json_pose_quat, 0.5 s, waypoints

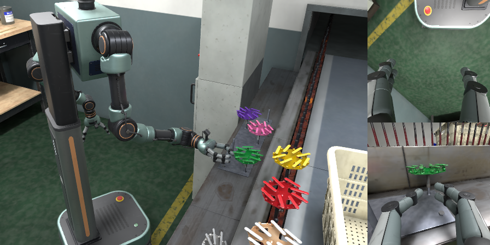R 430 -498 875, 36 -93 1, -93 -36 0, 22, tips 0 -20 146, 12 19 147, -12 19 147. L 99 302 619, 10 7 -99, -99 3 -10, 126, tips 0 75 146, 12 -74 147, -12 -74 147. Base. Camera -338 -1351 1714, 46 72 -52, 85 -52 3
{"right": {"position": [0.430, -0.498, 0.875], "rotation": [0.399, 0.582, -0.398, 0.586], "gripper": 0.022, "thumb": [0.000, -0.020, 0.146], "index": [0.012, 0.019, 0.147], "middle": [-0.012, 0.019, 0.147]}, "left": {"position": [0.099, 0.302, 0.619], "rotation": [0.061, -0.696, 0.715, -0.009], "gripper": 0.126, "thumb": [0.000, 0.075, 0.146], "index": [0.012, -0.074, 0.147], "middle": [-0.012, -0.074, 0.147]}, "base": [0.000, 0.000, 0.000]}

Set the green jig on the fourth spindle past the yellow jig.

{"right": {"position": [0.456, -0.562, 0.873], "rotation": [0.398, 0.585, -0.400, 0.583], "thumb": [0.000, -0.021, 0.146]}}
